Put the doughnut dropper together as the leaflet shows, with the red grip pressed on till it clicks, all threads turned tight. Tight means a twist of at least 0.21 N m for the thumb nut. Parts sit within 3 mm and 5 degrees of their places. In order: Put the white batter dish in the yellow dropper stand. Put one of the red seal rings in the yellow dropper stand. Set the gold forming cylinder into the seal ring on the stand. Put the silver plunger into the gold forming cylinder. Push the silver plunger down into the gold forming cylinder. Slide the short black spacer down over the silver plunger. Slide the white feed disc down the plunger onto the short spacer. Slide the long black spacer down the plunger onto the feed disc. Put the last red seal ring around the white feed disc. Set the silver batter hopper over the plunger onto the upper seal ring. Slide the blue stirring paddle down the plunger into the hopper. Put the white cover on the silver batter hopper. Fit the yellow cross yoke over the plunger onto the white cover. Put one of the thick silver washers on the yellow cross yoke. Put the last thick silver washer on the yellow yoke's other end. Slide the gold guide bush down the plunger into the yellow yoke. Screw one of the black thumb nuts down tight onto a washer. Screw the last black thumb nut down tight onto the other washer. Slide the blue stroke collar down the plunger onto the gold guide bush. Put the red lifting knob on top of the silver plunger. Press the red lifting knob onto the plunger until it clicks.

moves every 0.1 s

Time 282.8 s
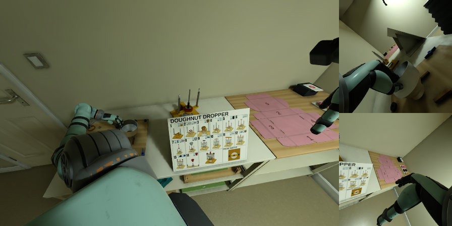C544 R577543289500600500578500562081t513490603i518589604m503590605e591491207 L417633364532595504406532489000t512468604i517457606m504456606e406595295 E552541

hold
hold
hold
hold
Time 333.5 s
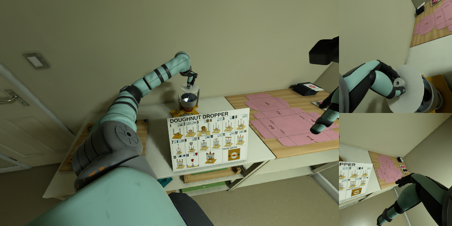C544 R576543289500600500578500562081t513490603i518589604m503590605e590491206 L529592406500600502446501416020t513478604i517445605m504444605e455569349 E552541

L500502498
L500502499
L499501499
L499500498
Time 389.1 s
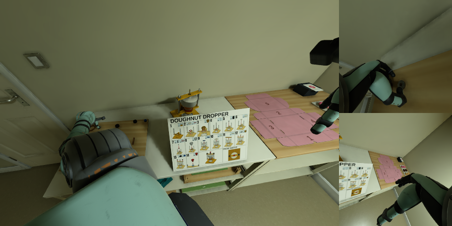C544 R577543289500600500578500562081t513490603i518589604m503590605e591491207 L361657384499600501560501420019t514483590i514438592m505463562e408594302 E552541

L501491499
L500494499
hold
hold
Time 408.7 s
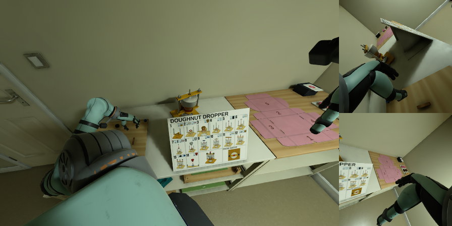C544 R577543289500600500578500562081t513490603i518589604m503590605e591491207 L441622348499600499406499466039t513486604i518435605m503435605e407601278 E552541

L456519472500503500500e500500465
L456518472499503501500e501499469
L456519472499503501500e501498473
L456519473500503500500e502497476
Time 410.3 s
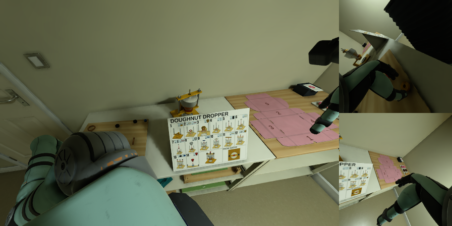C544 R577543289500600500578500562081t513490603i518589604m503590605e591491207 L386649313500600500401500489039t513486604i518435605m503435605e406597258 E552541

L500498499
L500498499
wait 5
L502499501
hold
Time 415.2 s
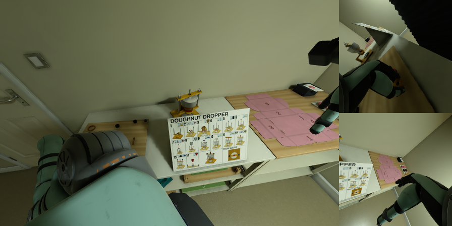C544 R577543289500600500578500562081t513490603i518589604m503590605e591491207 L392648318499600499403499477019t513477604i518446605m503445605e412604258 E552541

L537469526500486499500e504503496
L539472527501487499500t501491498i499506499m500503500e505505501
L541473529501487499500i500506499m500503499e505506505
L541473529500487499500e503506510
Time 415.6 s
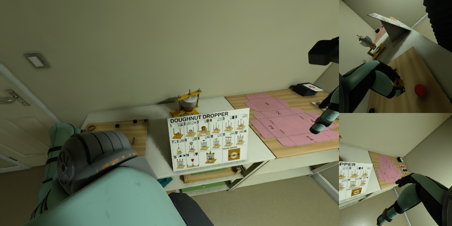C544 R577543290500600500578500562081t513490603i518589604m503590605e591491207 L409636330499600500409499458018t513476604i517446606m503445605e413606258 E552541

L541473528500488499500e502505513
L541473528501488499500e501505517
L540473528501487499500e500504521
L540474528501487499500e500503524
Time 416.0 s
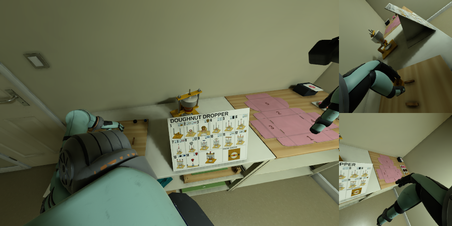C544 R577543289500600500578500562081t513490603i518589604m503590605e591491207 L426625343500600499419499441018t513476604i518446606m503445605e413607266 E552541

L541474528501488500500e499501529
L542474528501488500500e499499534
L542476527501487499500e501498537
L543477527500487499500e502496540
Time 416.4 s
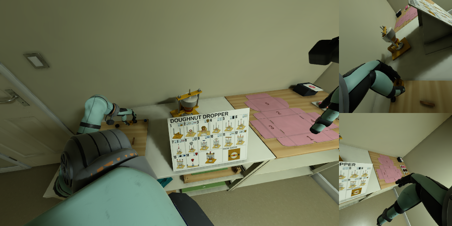C544 R577543289500600500578500562081t513490603i518589604m503590605e591491207 L444615356499600499432499427018t513476604i518446606m503445605e412607280 E552541

L544479527500487500500e505495544
L545481526501486500500e508493545
L546482525501486499500e511491546
L546482525501486499500e515488549
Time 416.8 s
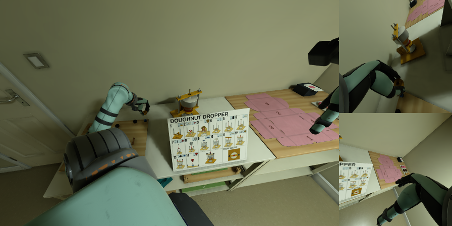C544 R577543289500600500578500562081t513490603i518589604m503590605e591491207 L464607368500600499448499415018t513476604i518446606m503445605e415603300 E552541

L546483525501486500500e519485550
L546483525501486500500e523482550
L546483525501486500500e527479548
L546483525501486499500e531477546
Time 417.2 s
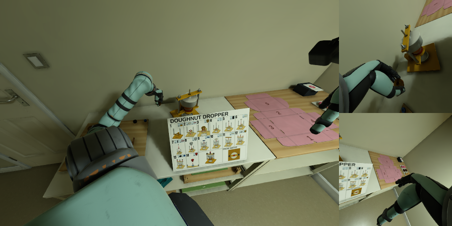C544 R577543289500600500578500562081t513490603i518589604m503590605e591491207 L484601380499600499467499405018t513476604i518446606m503445605e424595323 E552541

L546482525501487499500e536477542
L546483525501487500500e542478539
L546482525501486500500e547479534
L545483526501485499500e552483528
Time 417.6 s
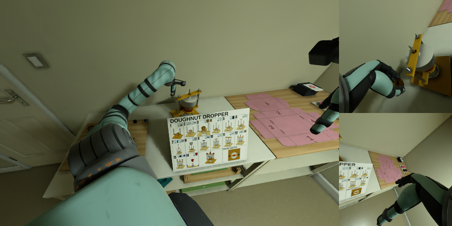C544 R577543289500600500578500562081t513490603i518589604m503590605e591491207 L504594392499600499488499401018t513476604i518446606m503445605e442584340 E552541

L542485526501486499500e554487521
L538489524501487499500
L529493520501490500500
L519496514501493500500
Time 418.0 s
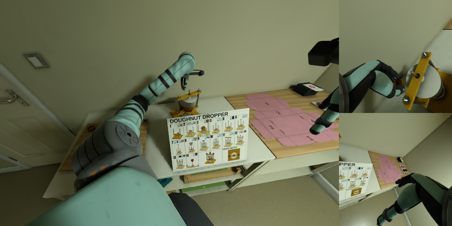C544 R576543289500600500578500562081t513490603i518589604m503590605e590491206 L520591403499600499507499400018t513476604i518446606m503445605e463579347 E552541

L511498508501496499500
L506499504501498500500
L502498501501499500500
hold
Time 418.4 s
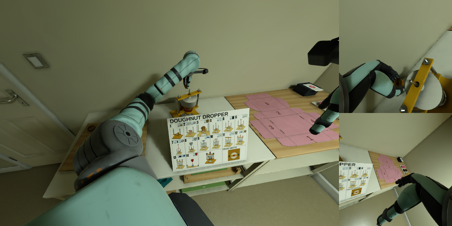C544 R576543289500600500578500562081t513490603i518589604m503590605e590491206 L524591406500600500512500401018t513476604i518446606m503445605e468578348 E552541

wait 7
L499498498
hold
L499497498
hold
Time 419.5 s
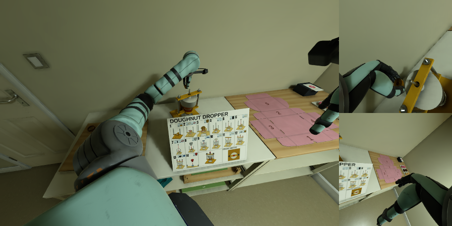C544 R576543289500600500578500562081t513490603i518589604m503590605e590491206 L523591406500600500512500401018t513476604i518446606m503445605e468578348 E552541

hold
hold
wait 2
L506500498
L512501498501500499500
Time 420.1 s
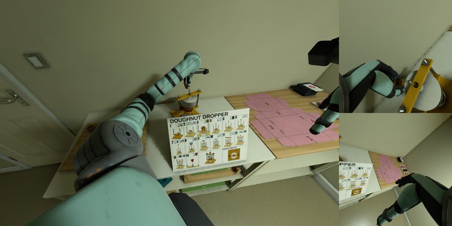C544 R576543289500600500578500562081t513490603i518589604m503590605e591491207 L525591406500600500512500401018t513476604i518446606m503445605e469578348 E552541

L512500498
L509500498501500499500
L506500498501500499500
L503499498
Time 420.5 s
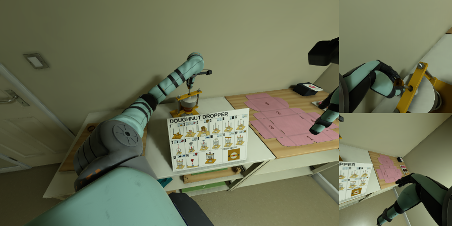C544 R576543289500600500578500562081t513490603i518589604m503590605e590491206 L529592406501600501512501401018t513476604i518446606m503445605e471579348 E552541

L501500498
L500501498t500492498i499507498
L500502498
L500502498
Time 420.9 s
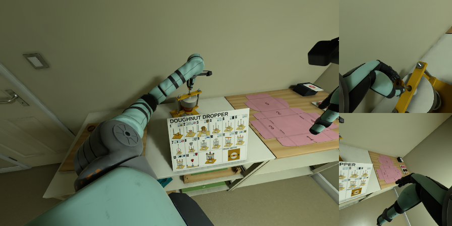C544 R576543289500600500578500562081t513490603i518589604m503590605e590491207 L529594406501600501512501401018t513476604i517446605m503445605e472579348 E552541

L500502498
L500501498
hold
hold
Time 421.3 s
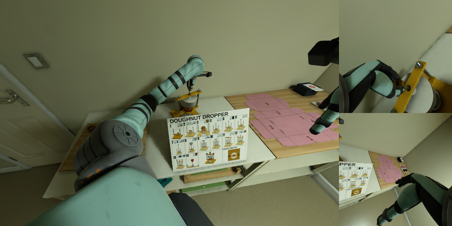C544 R576543289500600500578500562081t513490603i518589604m503590605e590491206 L529595406501600501512501401018t513476604i517446605m503445605e471580347 E552541

L499498498
hold
L500499498
L500506498
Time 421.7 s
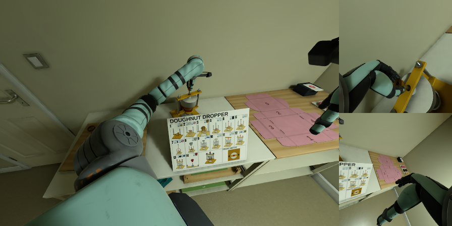C544 R576543289500600500578500562081t513490603i518589604m503590605e590491206 L529595406501600501512501401018t513476604i517446605m503445605e471580347 E552541

L500513498
L500512499
L499509499
L499506498500500500500
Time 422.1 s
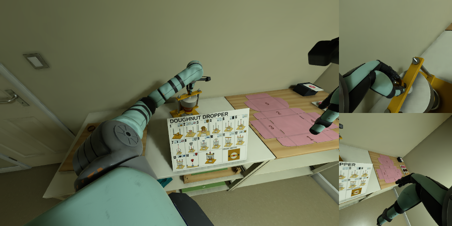C544 R576543289500600500578500562081t513490603i518589604m503590605e590491206 L529601406501600501512501401018t513476604i517446605m503445605e470582346 E552541

L500503498
L500502498
L500501498
L500500499
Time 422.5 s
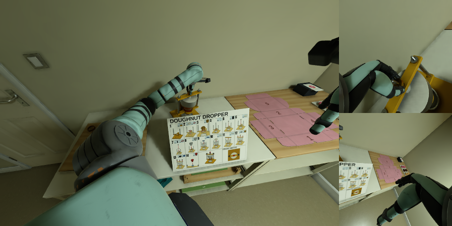C544 R576543289500600500578500562081t513490603i518589604m503590605e590491206 L529603406501600501512501401018t513476604i517446605m503445605e470583346 E552541

L500499500
L499498500
L498498498
L498498497
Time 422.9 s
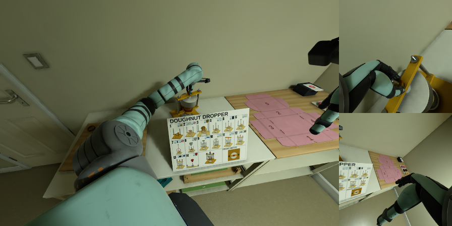C544 R576543289500600500578500562081t513490603i518589604m503590605e590491207 L529603407502600501512501401018t513477604i517446605m503445605e470583346 E552541

L498498497
L499498496
L501498496
L502498497
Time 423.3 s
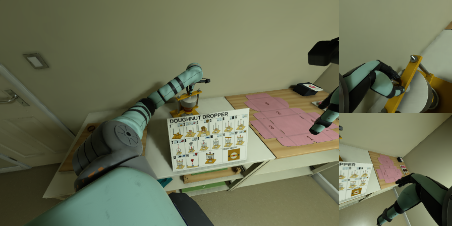C544 R576543289500600500578500562081t513490603i518589604m503590605e590491206 L529603406501600501512501401018t513476604i517446605m503445605e469583346 E552541

L502498498
L502498499
L501498500
L500498500
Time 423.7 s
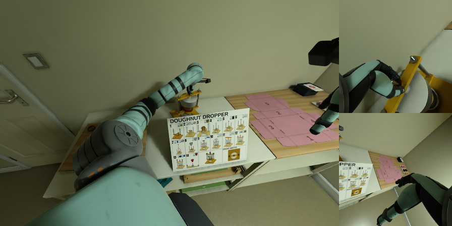C544 R576543289500600500578500562081t513490603i518589604m503590605e590491207 L530603407501600501512501401018t512477604i517446605m503445605e470583346 E552541

L499498500
L498498499
L498499497
L499500497
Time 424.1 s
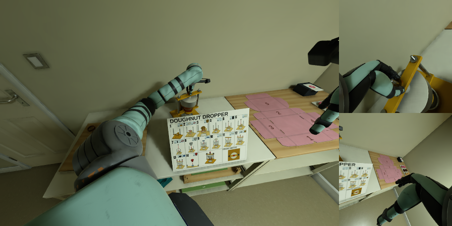C544 R576543289500600500578500562081t513490603i518589604m503590605e590491207 L529604406502600501512501401018t512477604i517446605m503445605e470583346 E552541

hold
L500499498
hold
hold
hold
